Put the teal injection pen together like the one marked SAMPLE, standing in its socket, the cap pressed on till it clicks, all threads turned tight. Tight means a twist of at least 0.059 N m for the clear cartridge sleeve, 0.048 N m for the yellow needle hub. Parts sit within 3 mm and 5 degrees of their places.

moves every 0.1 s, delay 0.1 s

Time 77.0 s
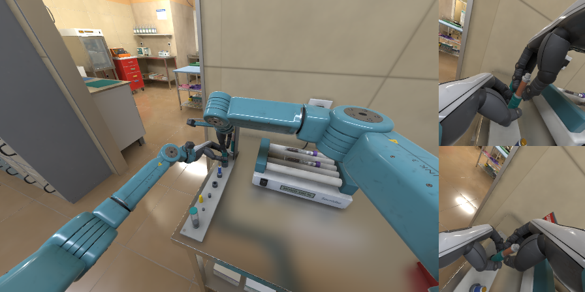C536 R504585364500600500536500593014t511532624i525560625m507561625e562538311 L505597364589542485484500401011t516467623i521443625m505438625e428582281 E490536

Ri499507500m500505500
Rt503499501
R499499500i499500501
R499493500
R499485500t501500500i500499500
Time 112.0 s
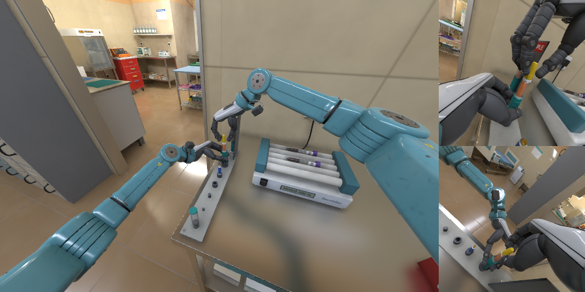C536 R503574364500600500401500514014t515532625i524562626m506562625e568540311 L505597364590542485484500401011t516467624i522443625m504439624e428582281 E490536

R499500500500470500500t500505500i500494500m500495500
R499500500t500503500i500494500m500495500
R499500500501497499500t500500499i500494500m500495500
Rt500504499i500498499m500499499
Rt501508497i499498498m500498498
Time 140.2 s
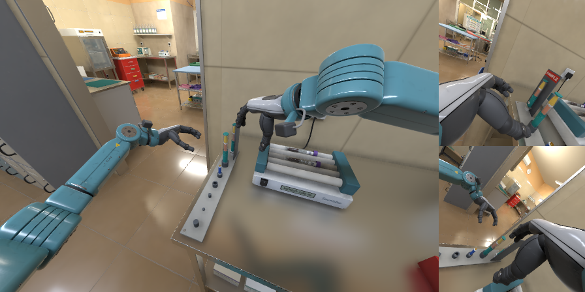C536 R520552334490596526453472584080t515499624i524594626m507595626e607530291 L475581369589542486484500401080t515501624i521406625m504406625e413574282 E490536

hold
hold
hold
hold
hold
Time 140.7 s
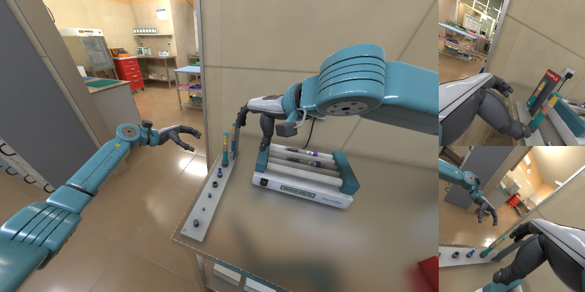C536 R520552334490596526453472584080t515499624i524594626m507595626e607530291 L474581369589542486484500401080t515501624i521406625m504406625e413574282 E490536

hold
hold
hold
hold
hold
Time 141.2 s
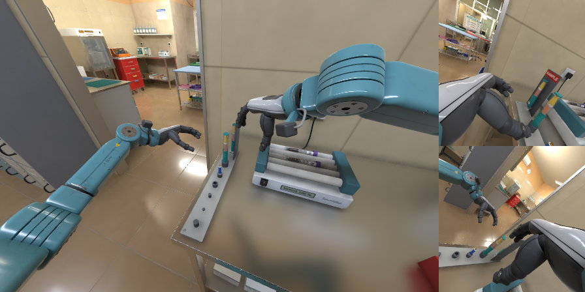C536 R520552334490596526453472584080t515499624i524594626m507595626e607530291 L475581369589542486484500401080t515501624i521406625m504406625e413574282 E490536

done
